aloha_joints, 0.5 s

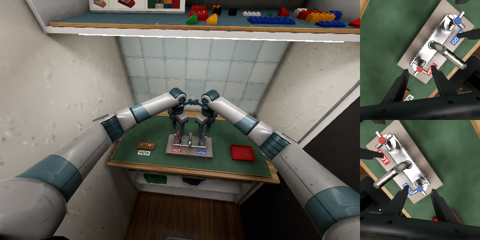R joints 60 14 -62 71 55 -97 3, 696 -85 169, 0 0 -100, 70 -71 0, 60. L joints 64 14 -70 70 61 -93 4, 699 74 170, 0 0 -100, -72 -70 0, 60. Torso joints 933. Base. Camera 140 8 821, 71 7 -70, 9 -100 0
[1.113, 0.247, -1.217, 1.217, 1.067, -1.618, 0.077, 0.47, 1.041, 0.246, -1.077, 1.243, 0.968, -1.690, 0.049, 0.47, 0.933, 0.000, 0.000, 0.000]

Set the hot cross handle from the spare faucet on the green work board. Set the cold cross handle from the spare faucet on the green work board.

[1.073, 0.234, -1.223, 1.165, 1.040, -1.559, 0.054, 0.47, 1.008, 0.230, -1.089, 1.185, 0.940, -1.631, 0.027, 0.47, 0.933, 0.000, 0.000, 0.000]
